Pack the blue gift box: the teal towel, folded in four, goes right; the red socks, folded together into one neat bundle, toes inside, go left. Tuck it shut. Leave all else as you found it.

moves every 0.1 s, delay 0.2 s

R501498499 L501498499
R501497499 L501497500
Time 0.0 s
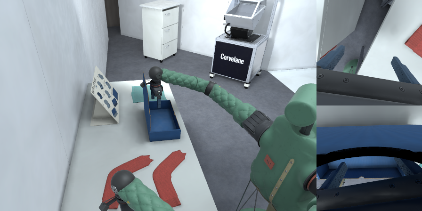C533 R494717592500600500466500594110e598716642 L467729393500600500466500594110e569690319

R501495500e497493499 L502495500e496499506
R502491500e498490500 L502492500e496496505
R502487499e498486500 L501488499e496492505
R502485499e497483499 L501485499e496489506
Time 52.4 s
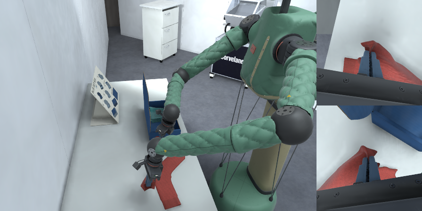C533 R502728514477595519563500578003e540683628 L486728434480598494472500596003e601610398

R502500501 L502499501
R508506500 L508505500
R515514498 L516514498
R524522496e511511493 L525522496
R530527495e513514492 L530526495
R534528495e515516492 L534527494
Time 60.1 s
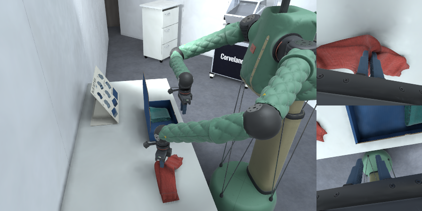C533 R535709560498600496475503597030e540662691 L504738476499600500529501596007e586612407

R483477561493476505500 L512455479501489511500e536485477
R483478560494476505500 L517462470501487512500e545489474
R481476560494477505500 L520467464501487512500e550493475
R481479559494477505500 L522475461501487512500e552498476
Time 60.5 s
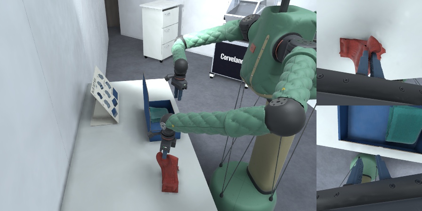C533 R527699586493599485443509582030e554646722 L508718469486599500515502599007e605604395

R479478560493476505500 L523477459501487512500
R475480558493476505500 L522480463501488511500
R468481556494477505500 L519482467501489510500
R459484552494476505500 L516486473500493506500
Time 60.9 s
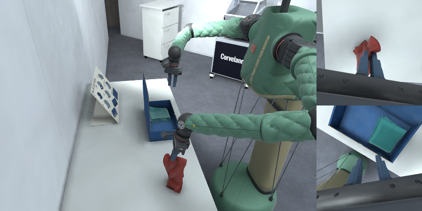C533 R519690611494596473418511557030e574632745 L517707453469595497496501600007e631604385

R452488545493476505500 L511490481500497503500
R444493536493476505500e496498498 L505494491
R440496527494476505500e482504488 L502497498500499500500
R441499518494478505500e473508481
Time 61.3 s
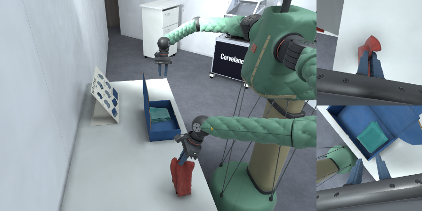C533 R501684632498592462403508524030e581627751 L523702442462592495487500599007e643604383

R449501510495481505500
R461501505496485504500
R473500502497489504500
R488499501499494502500
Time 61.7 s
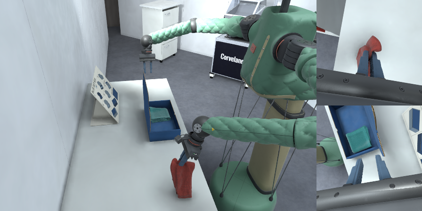C533 R476684639506589454400503493030e571630744 L522702442462592495486500599007e644604383

hold
R501499500
hold
hold
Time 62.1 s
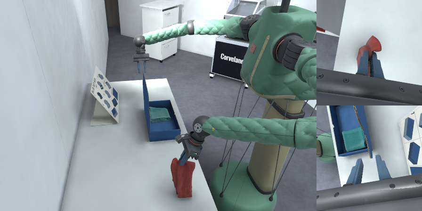C533 R471684640507588453401501486030e569631742 L523702442462592495486500599007e644604383

hold
R501499500 L501499500
R501499499 L501499500
L501499500
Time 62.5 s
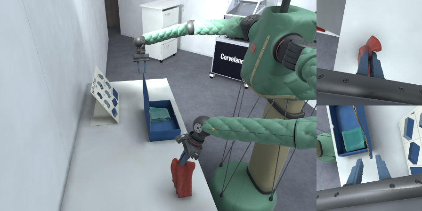C533 R471684639507588453401501486030e568631741 L523702442462592495486500599007e644604383

hold
hold
L500510505e482499503
L499523511499500500500
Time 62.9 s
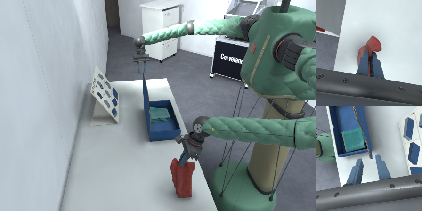C533 R471685639507588453401501486030e568632741 L523702442462592495486500599007e644604383

L498534520497501499500
L498541527495503497500
L496539535492505494500e436510519
L495533542489506492500e426509526
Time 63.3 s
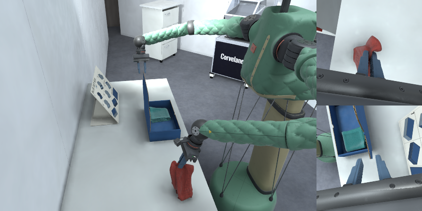C533 R471685639507588453401501486030e568632741 L522714448463593493487503599007e631607385

L494528546488507491500e423509532
L495527546488507491500
R502498501 L495527547488507491500
L496527547488507492500e429517547
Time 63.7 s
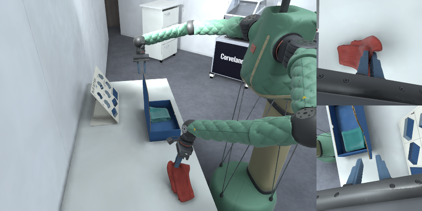C533 R470685639507588453401501486030e568631741 L519729465473595481498519598007e602611397

L495526547489506492500e433518551
L495526546489506492500e437520555
L495525543490506492500e445520554
L496521537491505494500
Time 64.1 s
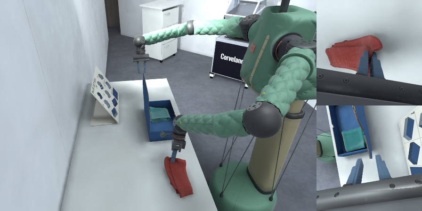C533 R471685639507588453401501486030e568631741 L516741486483593467511535593006e575618417

L497515529493504495500
L499511521495503496524
L500504510
hold
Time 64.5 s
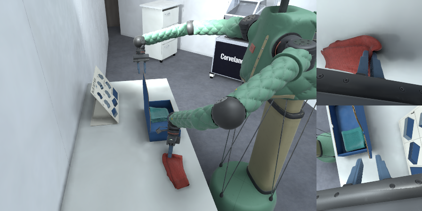C533 R470685640507588453401501486030e568631741 L514749500488590458520544587006e563624430

L501497499
hold
hold
hold
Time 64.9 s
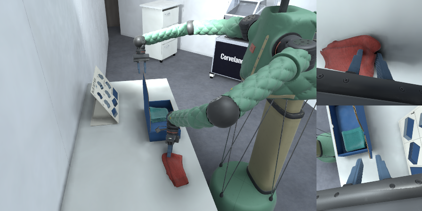C533 R471685639507588453401501486030e569631742 L514750503489589456522546586030e560625434

hold
hold
hold
hold
L502499498
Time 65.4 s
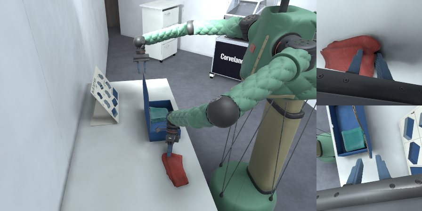C533 R471685640507588453401501486030e569631741 L514750503489589456522545586030e560625434

hold
L502499498
hold
hold
hold
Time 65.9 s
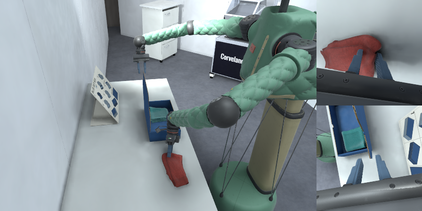C533 R471685640507588453401501486030e568631741 L514750502489589456522545586030e561625434

L502489504
L504480506501499500534e497492502
L506475496508492500500e512489483
L508477481515483500500e530493464
L510484468518479501500e543498454
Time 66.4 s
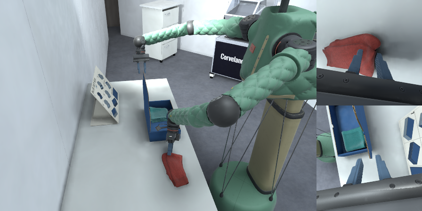C533 R470685640507588453401501486030e568631741 L515745504489590457521544587034e563621430

L511491463519479501500e547499455
L510495461519478500500
L509495464519479500500
L507496473515484501500
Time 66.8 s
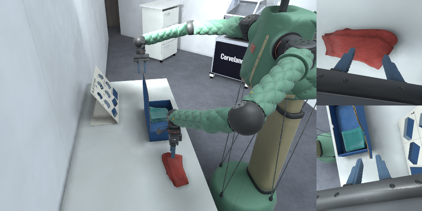C533 R471684639507588453401501486030e569631742 L519739491498598481492519598064e584620410

L504497482509490501500
L502499492504495500500
L502499497
hold
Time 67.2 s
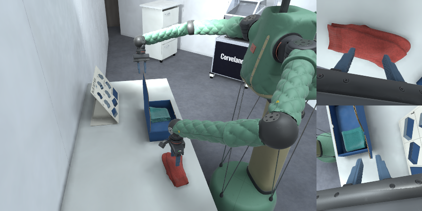C533 R471684640507588453401501486030e569631742 L521738480500600499471501596064e597620401

hold
hold
hold
L500513499500510500500e488505508
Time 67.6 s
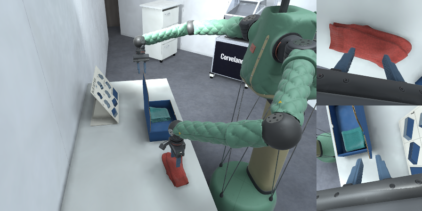C533 R470685639507588453401501486030e568631741 L521738480500600500471500596064e598620400

L499527499500518500500e483509512
L499529500500513500500e485515512
L499523499500505500500e490515509
L501516499e492511507
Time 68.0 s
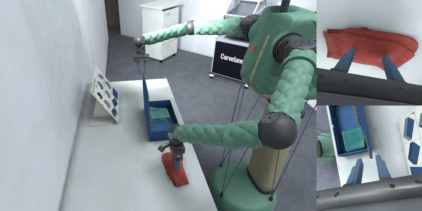C533 R470685639507588453401501486030e568631741 L520747480500600500487500599064e594623403

L502509500500500501490e493507506
L502505500500500501490
L502503499500500500490
L502504499500500500490
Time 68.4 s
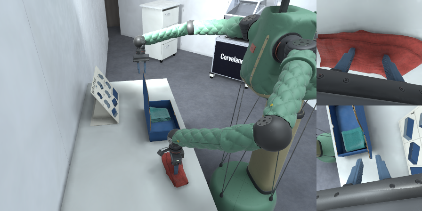C533 R471684639507588453401501486030e569631741 L520752480499600500488500599055e593625404

L502504499500500500490
L502504499500500499490
L503504499500500499490
L503503499499500500490
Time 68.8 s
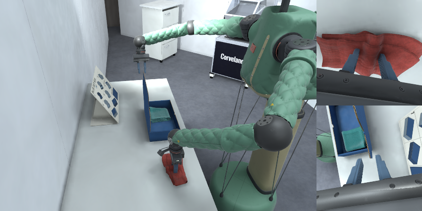C533 R471685640507588453401501486030e568631741 L520752480500600500488500599045e593626404

L503503498499499500490
L503502498500499500490
L503502498500500500490
L503502499500500500490
